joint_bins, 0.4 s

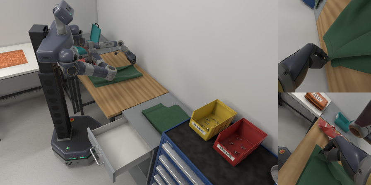R joints -24 67 -85 90 67 -57 0, 158 255 878, 1 0 -100, -38 93 -1, 0, tips 10 54 118, 18 54 124, 1 62 127, -13 52 122, -27 54 109. L joints 63 56 -70 77 71 -60 -62, 586 345 858, 31 22 -93, -57 82 0, 0, tips 15 -49 122, 23 -58 127, 5 -51 123, -12 -49 122, -28 -50 109. Torso joints 555. Base. Camera 309 -1314 1857, 17 75 -63, 98 -16 8

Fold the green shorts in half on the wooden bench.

111 121 126 105 122 140 124 0 128 128 128 128 128 128 128 128 128 128 128 128 128 128 128 135 124 124 122 133 132 115 0 128 128 128 128 128 128 128 128 128 128 128 128 128 128 128 128 128 128 128
